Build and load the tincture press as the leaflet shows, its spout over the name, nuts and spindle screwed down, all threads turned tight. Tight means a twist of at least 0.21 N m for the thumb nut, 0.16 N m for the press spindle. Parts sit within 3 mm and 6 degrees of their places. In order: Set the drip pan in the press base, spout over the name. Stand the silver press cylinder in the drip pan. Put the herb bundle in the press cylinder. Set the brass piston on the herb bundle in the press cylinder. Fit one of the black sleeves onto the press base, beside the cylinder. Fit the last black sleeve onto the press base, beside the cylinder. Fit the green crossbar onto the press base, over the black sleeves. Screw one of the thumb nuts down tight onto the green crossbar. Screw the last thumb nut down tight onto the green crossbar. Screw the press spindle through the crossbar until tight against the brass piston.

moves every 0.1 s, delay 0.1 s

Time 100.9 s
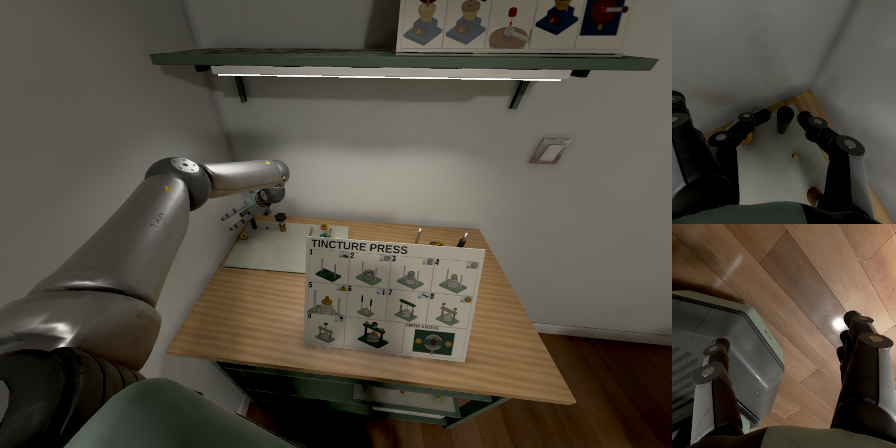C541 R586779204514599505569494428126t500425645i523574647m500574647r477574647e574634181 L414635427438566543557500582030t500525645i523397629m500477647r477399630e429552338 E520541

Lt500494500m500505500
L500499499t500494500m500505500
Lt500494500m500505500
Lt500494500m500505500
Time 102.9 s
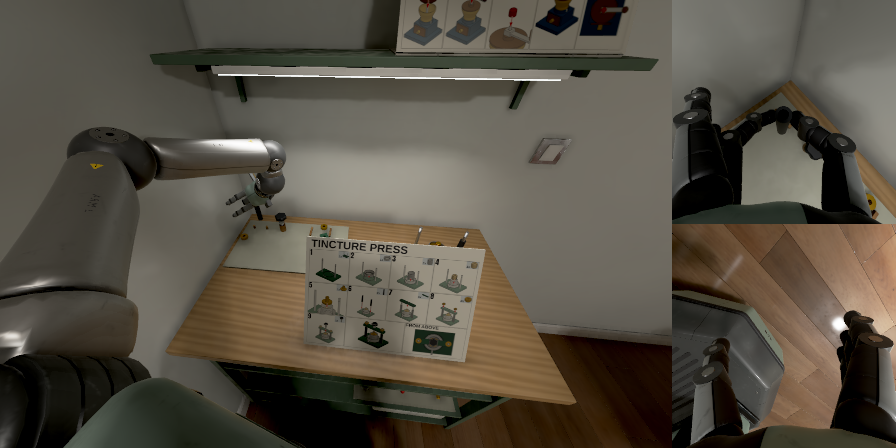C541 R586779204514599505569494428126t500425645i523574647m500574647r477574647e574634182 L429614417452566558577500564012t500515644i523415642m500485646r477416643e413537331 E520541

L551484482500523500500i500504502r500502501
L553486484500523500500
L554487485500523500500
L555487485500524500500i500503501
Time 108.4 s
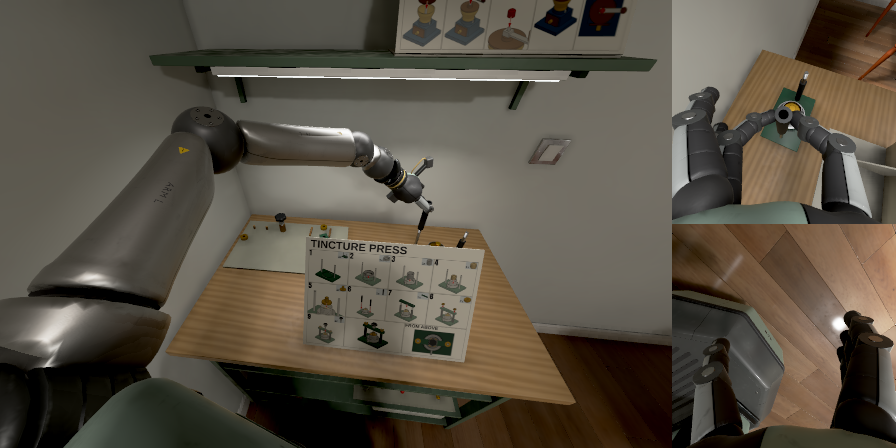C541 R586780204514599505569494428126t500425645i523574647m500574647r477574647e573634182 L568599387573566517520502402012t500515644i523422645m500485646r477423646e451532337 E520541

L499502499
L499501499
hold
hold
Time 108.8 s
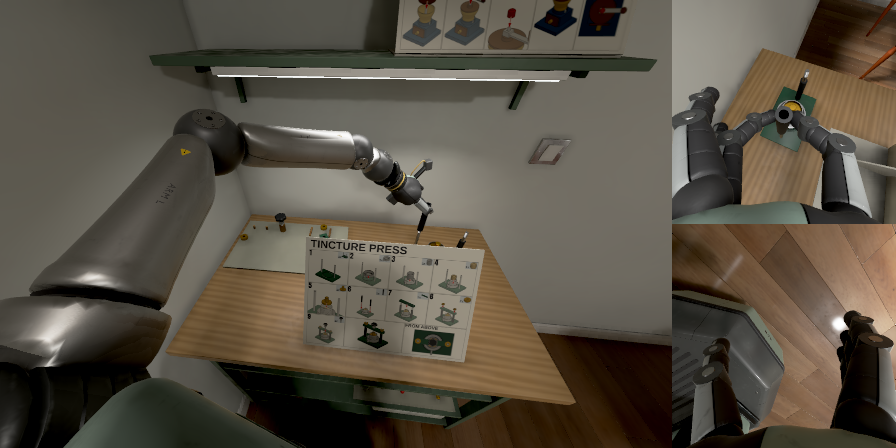C541 R586780204514599505569494428126t500425645i523574647m500574647r477574647e573634182 L568601387573566517520502402012t500515645i523422645m500485646r477423646e451533337 E520541

hold
L499503499
L499508499
L499517499
L499524499
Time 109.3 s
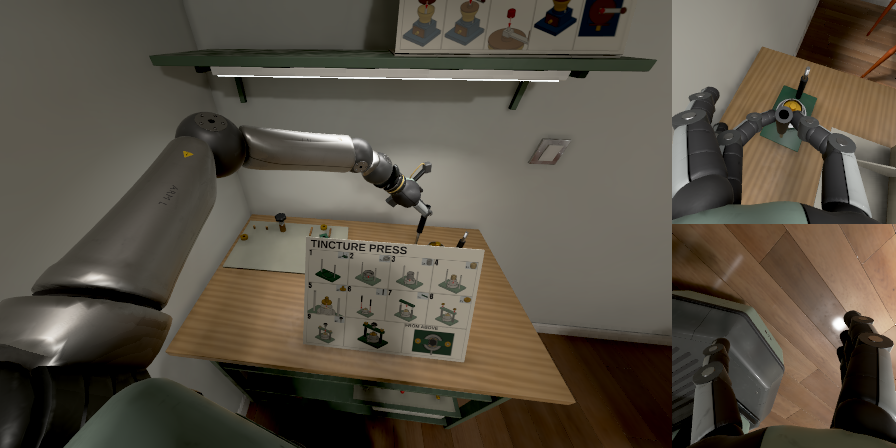C541 R586780204514599505569494428126t500425645i523574647m500574647r477574647e573634182 L568603387573566517520502402012t500515645i523422645m500485646r477423646e451534338 E520541

L499529499
L499530499
L499531499
L499532499
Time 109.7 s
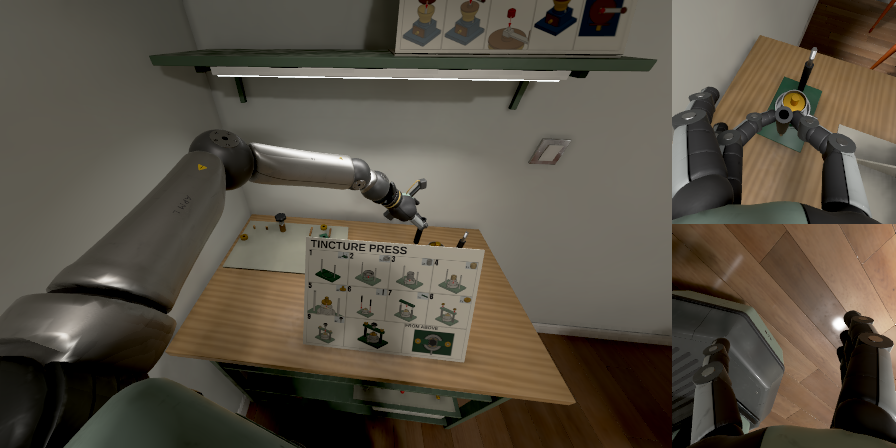C541 R586780204514599505569494428126t500425645i523574647m500574647r477574647e573634182 L568615387573566516520502402012t500515645i523422645m500485646r477423646e452541339 E520541

L499530499
L499527500
L499522499
L499516499
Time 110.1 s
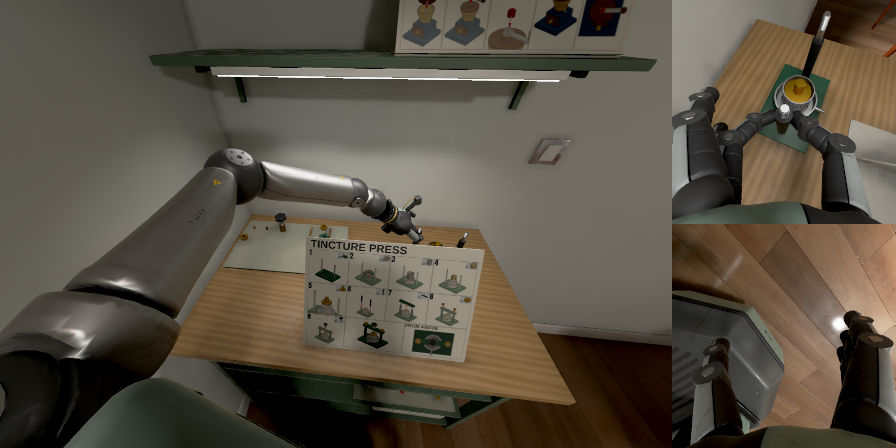C541 R586780204514599505569494428126t500425645i523574647m500574647r477574647e573634182 L568630387573566516520502402012t500515645i523422645m500485646r477423646e455549340 E520541

L499509499
L499504499
hold
hold
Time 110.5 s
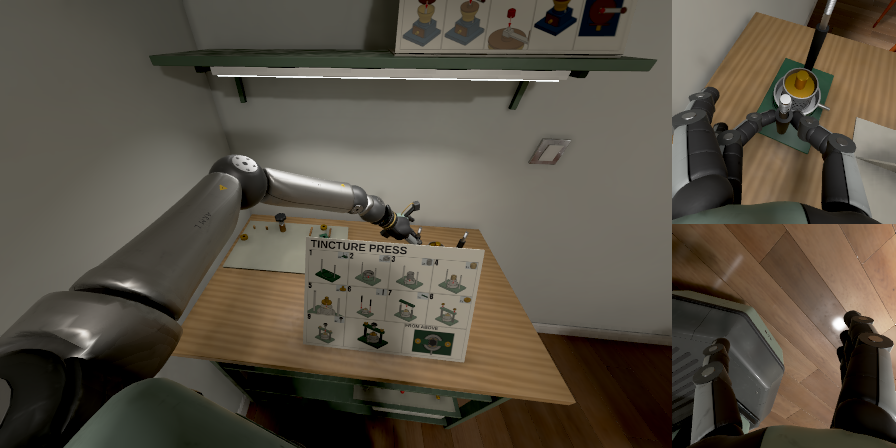C541 R586780204514599505569494428126t500425645i523574647m500574647r477574647e573634182 L568634387573566516520502402012t500515645i523422645m500485646r477423646e456552340 E520541

L499499499t500491497m500515494
Lt500497499m500505498
L499498500t500501500m500499500
hold
Lt500501500
Lt500501500m500500499
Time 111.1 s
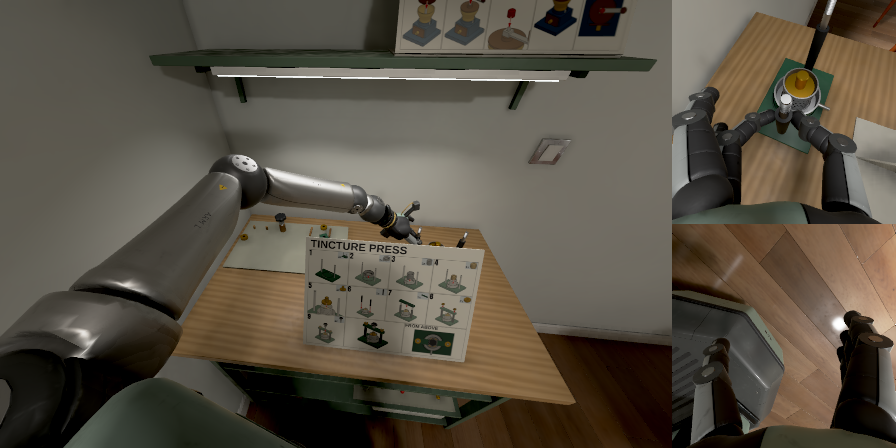C541 R586780204514599505569494428126t500425645i523574647m500574647r477574647e573634182 L568633387573566517520502402015t500517645i523422645m500483646r477423646e456552340 E520541

L498498499t500503500m500498500
L497497498t500508500i500492496m500493500r500492496
L494495498t500511500i500484491m500490501r500486492
L491492498t500511500i500484490m500490500r500481488
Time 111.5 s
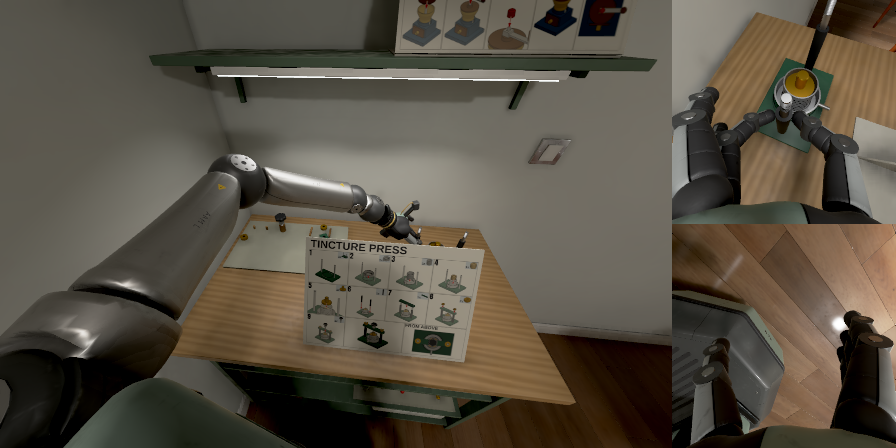C541 R586780204514599505569494428126t500425645i523574647m500574647r477574647e573634182 L568633387573566517520502402018t500518645i523422645m500482646r477422645e455551340 E520541

L486490498499498502500i500485490r500485490
L481491499498495505500r500489492e492482499
L476493500498492509500i500493495r500493495
L472495502497489512500i500497497
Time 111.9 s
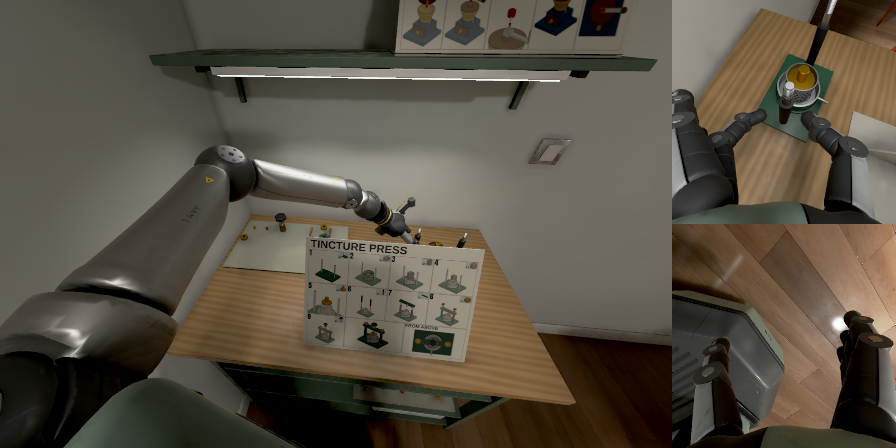C541 R586780204514599505570494428126t500425645i523574647m500574647r477574647e573634182 L562630387570569518524501403040t500530645i523401632m500472646r477402633e451546340 E520541

L468499504494486514500r500498498
L465504505492482516500i500498498
L463506506491478517500i500498498r500498498
L461507508490475517500r500496497
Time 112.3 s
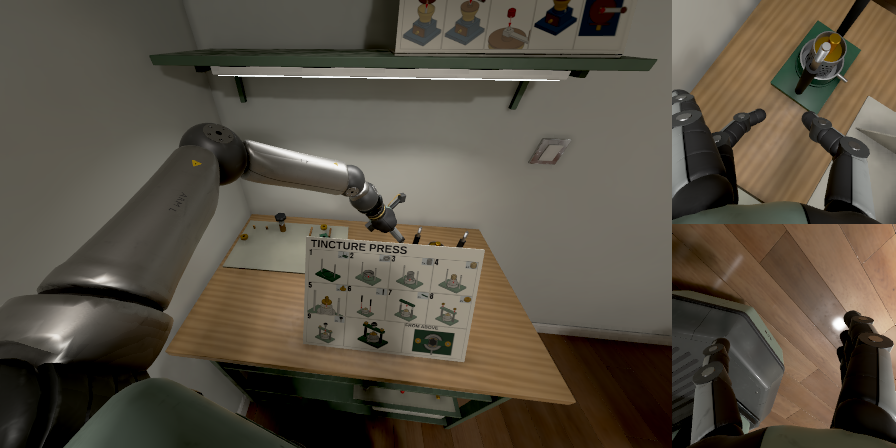C541 R586780204514599505569494428126t500425645i523574647m500574647r477574647e573634182 L548630389550583525544500410041t500530645i523401632m500471646r477400631e451537339 E520541

L460508509488473516500
L460508509487471514500r500498498
L458509508487468511500
L456510507487466509500i500497498
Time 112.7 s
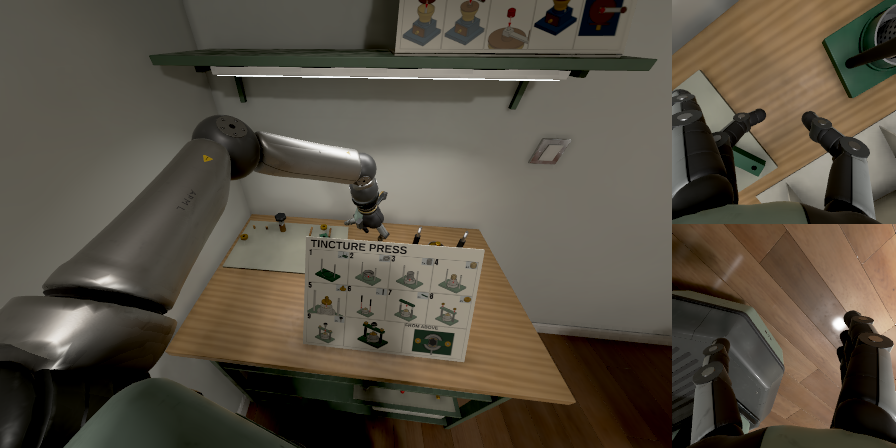C541 R586780204514599505569494428126t500425645i523574647m500574647r477574647e573634182 L530634393519595523576500435041t500530645i523402633m500471646r477397629e458535338 E520541

L455512507487464506500
L455513506488463503500i500496496
L457513504491465502500
L461512503493468501500i500498498
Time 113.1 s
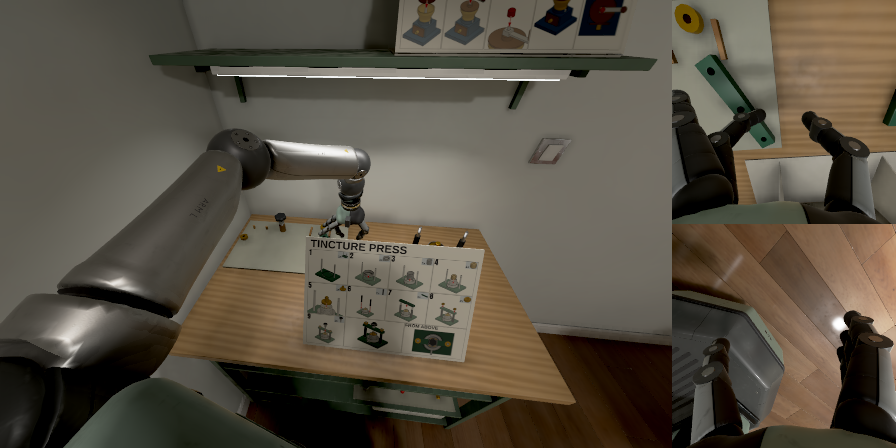C541 R586780204514599505570494428126t500425645i523574647m500574647r477574647e573634182 L510639396502600509599500483041t500530645i523399631m500471646r477397629e459541338 E520541

L468510501495473500500
L475508500496478499500
L484505500498486499500
L491503500499492500500
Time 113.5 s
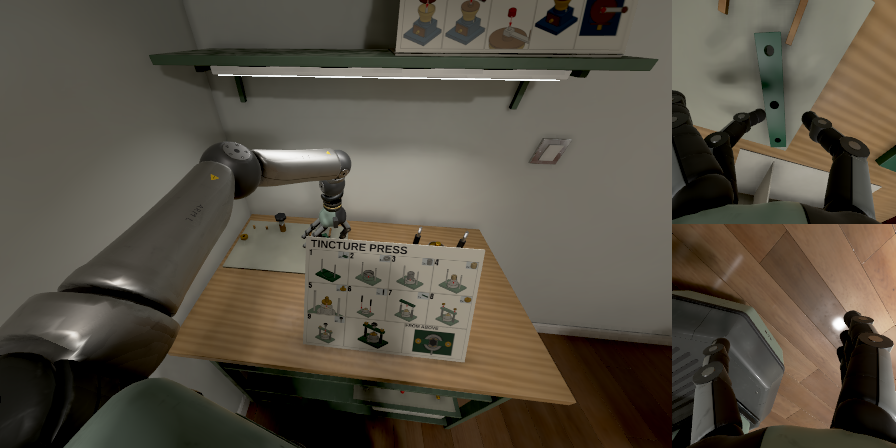C541 R586779204514599505569494428126t500425645i523574647m500574647r477574647e573634182 L497643396500600501598500522041t500530645i523398629m500471646r477397629e454547340 E520541

L495501499
L498500498500499500500
hold
L500499499
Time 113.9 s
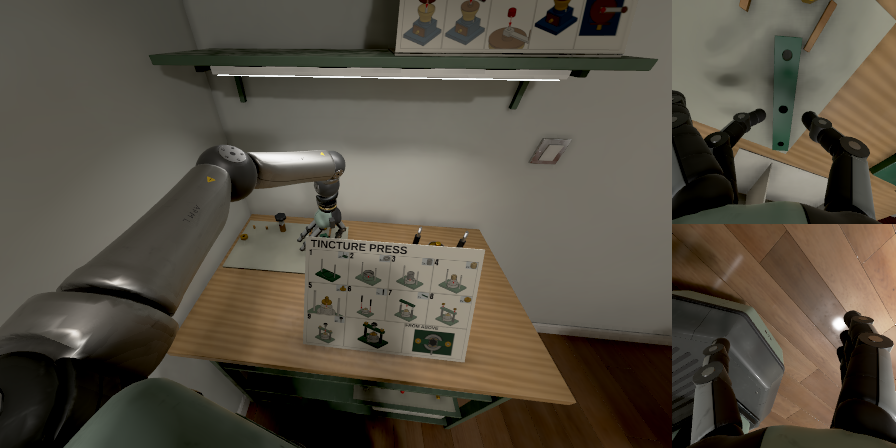C541 R586780204514599505569494428126t500425645i523574647m500574647r477574647e573634182 L493645396500600500594500533041t500530645i523398629m500471646r477397629e452548340 E520541

hold
L500501498
L500504496
L501509495
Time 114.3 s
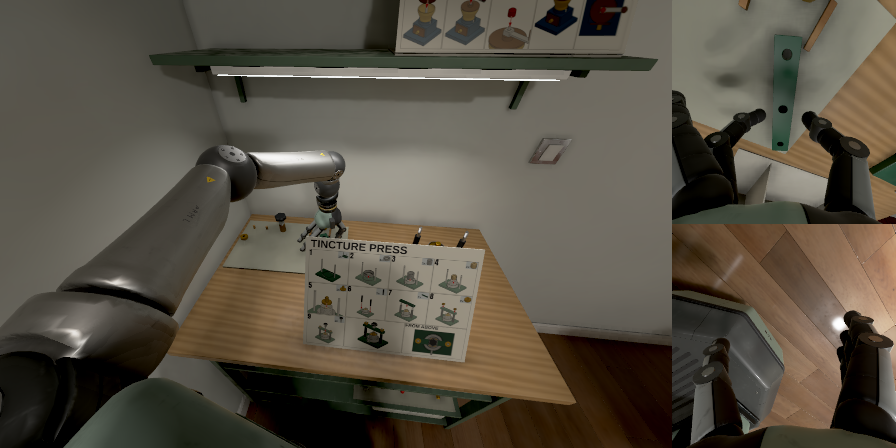C541 R586780204514599505569494428126t500425645i523574647m500574647r477574647e573634182 L494645396500600500594500533041t500530645i523398629m500471646r477397629e452548340 E520541

L501513494
L501515495
L500516497501499500500
L499512498
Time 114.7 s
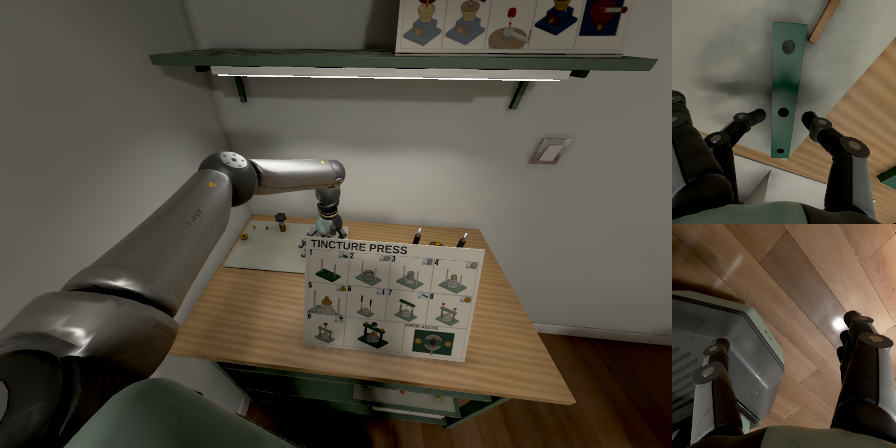C541 R586780204514599505569494428126t500425645i523574647m500574647r477574647e573634182 L494651394500600500594500533041t500530645i523398629m500471646r477397629e452551340 E520541

L499506499500500500500
L500502499
hold
hold
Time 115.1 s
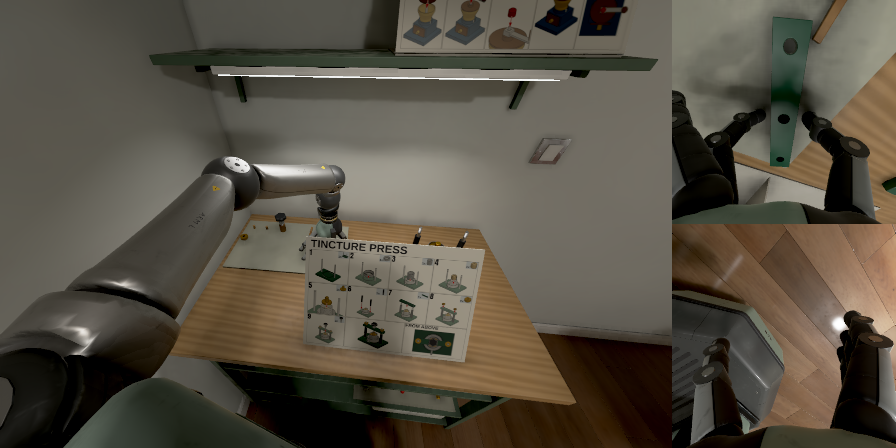C541 R586780204514599505569494428126t500425645i523574647m500574647r477574647e573634182 L494655394500600500594500534041t500530645i523398629m500471646r477397629e452553340 E520541

L499499499
Lt500498500m500501500
L499500499t500495500m500504500
L499501499t500495500
Lt500495500m500504500
Lt500495500m500504500
